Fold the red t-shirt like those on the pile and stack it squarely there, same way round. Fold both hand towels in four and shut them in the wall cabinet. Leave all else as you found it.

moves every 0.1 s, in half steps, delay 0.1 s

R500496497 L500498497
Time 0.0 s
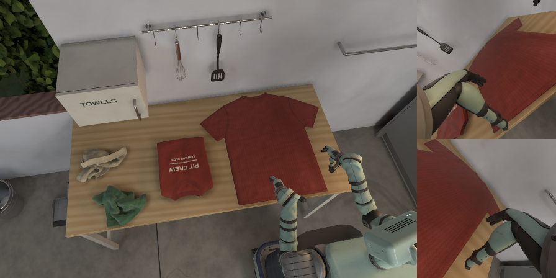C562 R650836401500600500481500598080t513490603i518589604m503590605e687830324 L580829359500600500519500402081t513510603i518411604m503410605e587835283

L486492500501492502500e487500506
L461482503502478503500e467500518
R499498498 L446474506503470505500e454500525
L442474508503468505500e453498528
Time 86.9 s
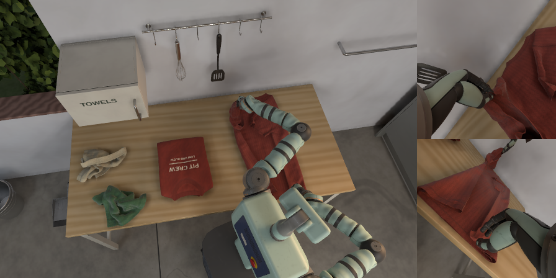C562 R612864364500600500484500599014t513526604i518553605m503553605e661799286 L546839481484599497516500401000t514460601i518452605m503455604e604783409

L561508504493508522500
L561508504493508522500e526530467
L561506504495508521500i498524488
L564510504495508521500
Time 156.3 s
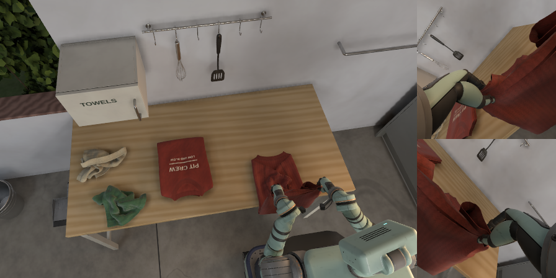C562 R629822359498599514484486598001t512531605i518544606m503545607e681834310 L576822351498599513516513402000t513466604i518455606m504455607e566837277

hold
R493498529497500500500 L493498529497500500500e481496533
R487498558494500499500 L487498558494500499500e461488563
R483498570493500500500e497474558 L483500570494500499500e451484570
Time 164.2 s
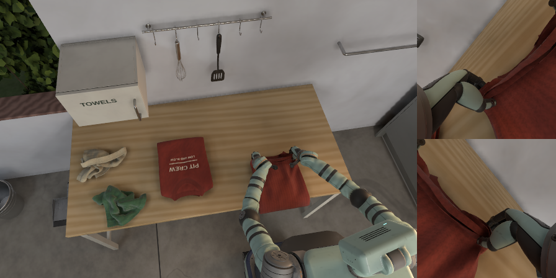C562 R617871420500600499484501599014t512526604i518553604m504553605e669812342 L565870412500600499516499401015t512475604i517447604m503447605e544815319

R500496503504500499500i500503501 L500496503503500500500t501503500i500497501m501497500
R500496503506500501500t500494500i500506500m500506500 L500496503504500502500t500505500i500494501m501494500
R501496502t500498500i500501500m500502500 L500498503504500502500t500502500i500498500m500498500
R501496502503500500500t500494500i500506500m500506500 L501498502503500500500t500506500i500494500m500494500
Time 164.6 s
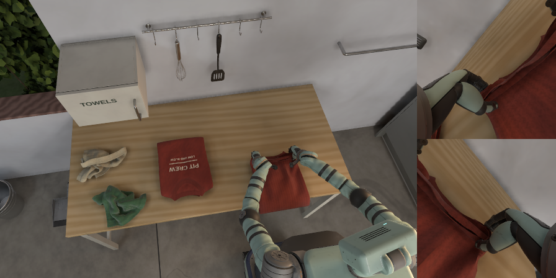C562 R617871422500600502484498599023t512521605i518557605m503557605e669812342 L565870413499600502516502401024t513479604i517443605m504443605e545814320

R500496503503500500500t500498500i500502500m500502500 L500496503504500499500t500502500i500498500m500498500
R500498503503500500500t501493500i500506500m500506500 Lt500506500i500494500m500494500
R500496503506500501500t501498500i500501500m500501500 L498496501503500500500t500502500i500498500m500498500
R499496506508500501500t500495500i500505500m500505500 L499496506508500501500t500505500i500496500m500496500
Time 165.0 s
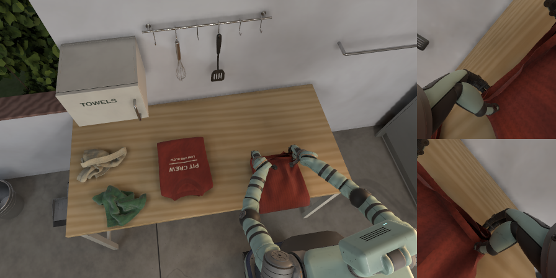C562 R617871423499600504484495599034t513516605i518563605m504563605e669811342 L565871414499600504516504401034t512484604i517437605m504437605e545814320

R500496510511500502500t500498500i500502500m500502500 L500496510511500502500t500502500i500498500m500498500
R498494511511500502500t500497500i500504500m500504500 L498496511511500502500t500503500i500497500m500497500
R498494511512500504500i500501500m500501500 L498496514514500502500
R498496511514500502500t500497500i500502500m500502500 L498496514514500502500t500503500i500498500m500498500
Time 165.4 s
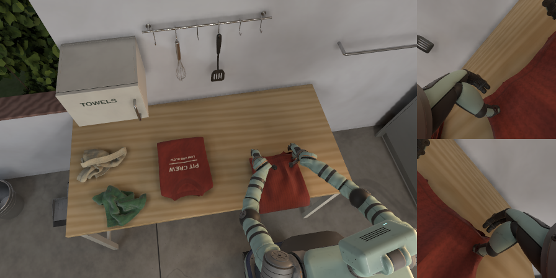C562 R617870425498599511484489598039t513513605i518566605m503566605e669811342 L564870417498599511516511402040t512487604i518434605m503434605e545814320

R499496513513500501500i500502500m500502500 L498494511514500502500i500498500m500498500
R498496514513500501500t500498500 L498496511513500501500
R497492509514500502500t500498500i500502500m500502500 L497492509511500502500t501502500i500498500m500498500
R499472498512500504500t500495500i500505500m500505500 L500472500512500504500t501505500i500495500m500495500
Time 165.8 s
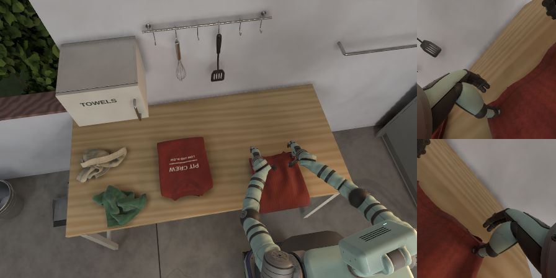C562 R616870429497598521484479597044t513511605i518568605m503568605e667811342 L564870420497598521516521404045t512489604i518432605m503432605e546814320

R504452488511500502500t500498500i500502500m500502500 L502452489514500502500t500502500i500498500m500498500
R505444482513500501500t500493500i500507500m500507500e540514491 L503442481513500501500t500507500i500493500m500493500e471514476
R503442481514500502500t500498500i500502500m500502500 L503442481511500502500t500502500i500498500m500498500
R503442483512500504500t500492500i500507500m500507500 L503444483511500502500t500507500i500493500m500493500
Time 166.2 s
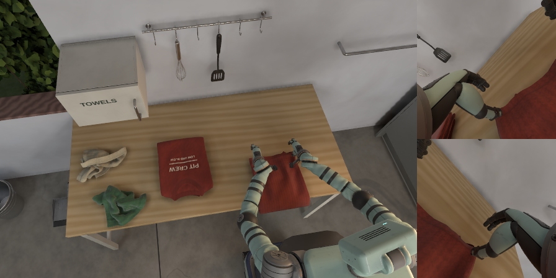C562 R616860428495595531485468594054t512506605i518573605m503573606e676815340 L564860419495595531515531406054t513494605i518427605m503427605e540818315

R504448485511500502500t500493500i500507500m500507500 L502448486511500502500t500507500i500493500m500493500
R503468491 L502468489i500494500m500494500
R502488496 L501486494503500500500t500504500
hold
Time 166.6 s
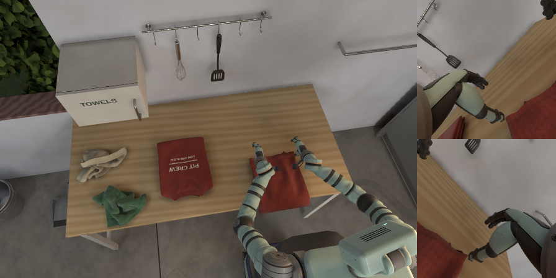C562 R617852425494593537485463591069t512499605i518580605m503580606e679816338 L564852417494593537515537408068t513501605i518420605m503420605e538820312

L500498500
hold
B499500500
B491500500
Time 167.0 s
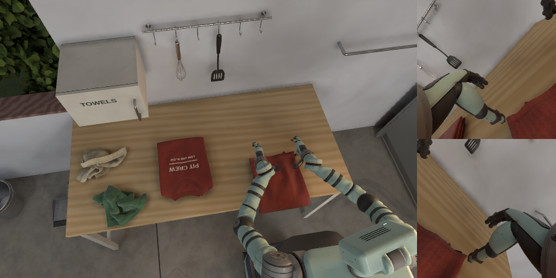C562 R617852426494593537485463592070t512498605i518581605m503581605e679816338 L564852417494593537515537408070t513502605i518420605m503420605e538820312

B477500500
B463500500
B452500500
B447500500
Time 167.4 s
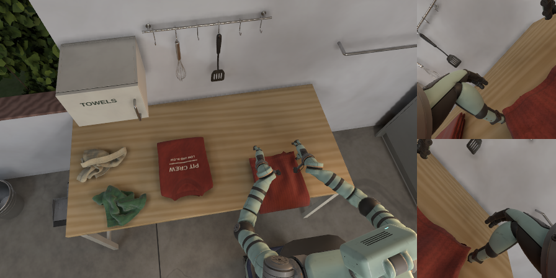C562 R618853415494593536485463592070t512498605i518581605m503581605e682817323 L566853406494593536515537408070t513502605i518420605m503420605e540820296

B449500500
B457501500
B470501500
B486500500
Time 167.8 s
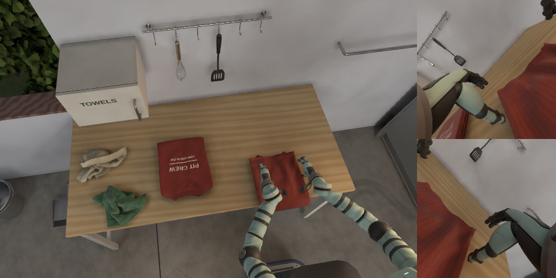C562 R622851392494592538485462591070t512498605i518581605m503581605e684816305 L570851383494592538515538409070t513502605i518420605m503420605e544819279

hold
hold
hold
hold
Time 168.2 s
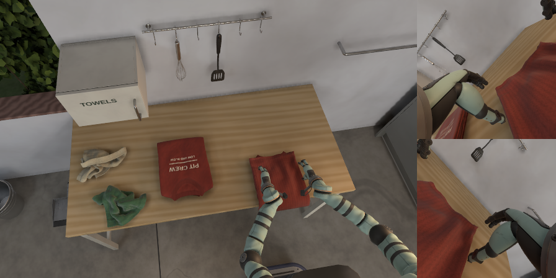C562 R622852392494593537485463592070t512498605i518581605m503581605e684816304 L570852384494593537515537408070t513502605i518420605m503420605e544819278

R501488487
hold
hold
hold
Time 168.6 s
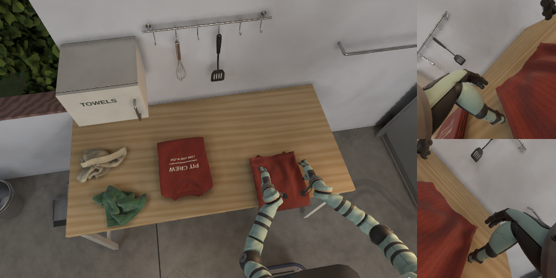C562 R622851391494593537485462591070t512498605i518581605m503581605e684816304 L570851383494593537515538409070t513502605i518420605m503420605e544820278

hold
R507496461508500501500t500498500i500502500m500502500 L510496462508500501500t500502500i500498500m500498500
R511492422517500503500t500496500i500503500m500503500 L517492423517500503500t500503500i500497500m500497500
R515490406522500504500t500496500i500504500m500504500 L521488407522500504500t500504500i500496500m500495500
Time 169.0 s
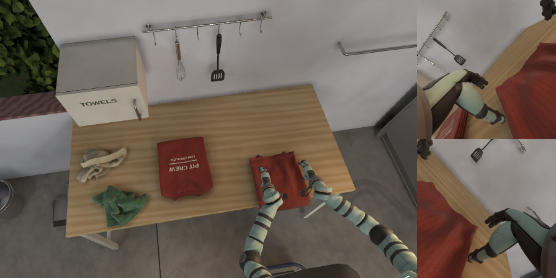C562 R622852389494592539485461591070t512498605i518581605m503581606e686819301 L570852381494592539514539409070t513502605i518419605m503419605e543822275

R515490406522500504500e539542429 L521490407522500504500m500497500
R513494410519500503500t501497499i500503499m500504499e535534432 L520494410521500502500t500504500i500496500m500496500e496534417
R513498413519500503500i500503499e533530428 L519496416519500503500e498528416
R513498413521500502500t500496499i500504499m500505500e531528425 L519498416519500503500t500504499i500496499m500495500e502524416
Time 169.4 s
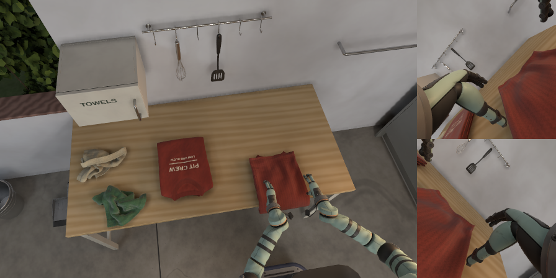C562 R625850369491585553486447583079t512494604i518585605m503585605e695828286 L575850361492584553513554417079t512507604i518415605m503415605e542831255

R512496416522502504500t500497499e527522427 L519498416521500502500e505518416
R512508433525502504500 L514508432525498504500e507514429
R510522452528500505500 L508522453528498505500e510508444
R505530462528500505500 L506530464528500505500
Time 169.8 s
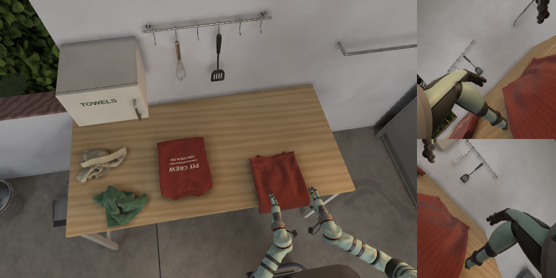C562 R628851352489572568489431571080t513490603i518589604m503590605e701834268 L578851344488572568512569429081t512510603i518411604m503410605e543836235

R505532465528500505500 L506530467528500505500
R505532465528500505500 L506530464528500505500
R506528464528500505500 L506530464528502505500
R506528464528500505500 L506528464528500505500
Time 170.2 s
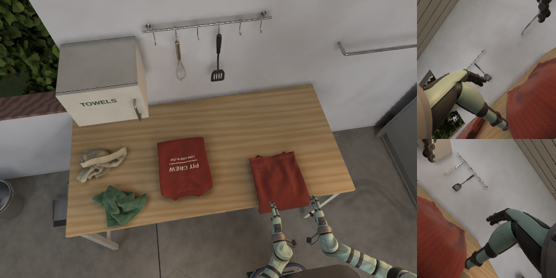C562 R629857346487558580491419557080t513490603i518589604m503590605e701835263 L579857338486558580510581442081t512510603i518411604m503410605e545836230

R504526468527500503500 L507524468528500505500
R502514479516500501500 L505514479518502502500
R501502494506500501500
hold
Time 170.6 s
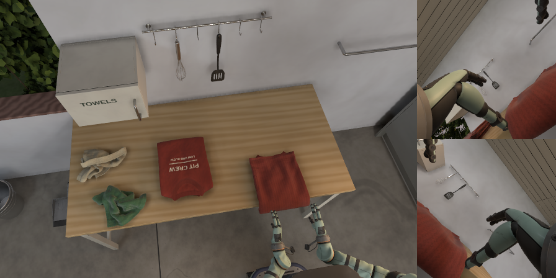C562 R630862339486543589493410542080t513490603i518589604m503590605e699836260 L580862331486542589507591458081t512510603i518411604m503410605e546837229

R500498500
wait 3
L500496500
hold
hold
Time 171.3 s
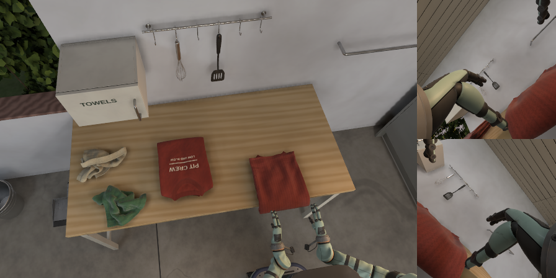C562 R630862340486542590493409542080t513490603i518589604m503590605e699836260 L580862332486542589507591458081t512510603i518411604m503410605e546837229

hold
R500502500 L500502500
R499516498e496522488 L500516500e502520499
R500534497e495542479 L502534499e502540496
R502546499e495552482 L500548497e502550499
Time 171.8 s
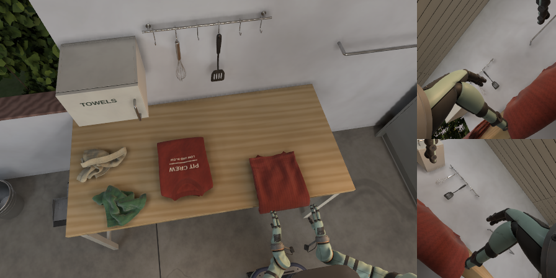C562 R630867339486542589493409542080t513490603i518589604m503590605e698841258 L580867331486543589507590458081t512510603i518411604m503410605e546841229

R500548500500500500500e494548487 L500548500e501546502
R500544500e496546491 L500544500e501544502
R500536500e499544491 L500536500e497542500
R500522500e504542492 L500522500e495540496
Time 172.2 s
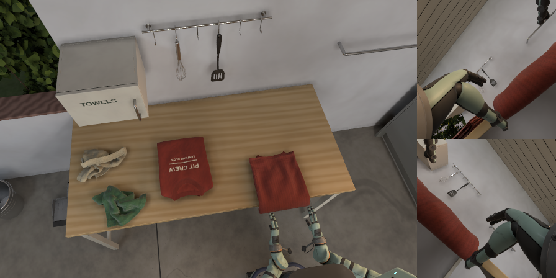C562 R630876339486543589493410542080t513490603i518589604m503590605e696849256 L580876332486543589507591458081t512510603i518411604m503410605e546848229

Re504524495 Le495524496
L499496498
hold
R500498497
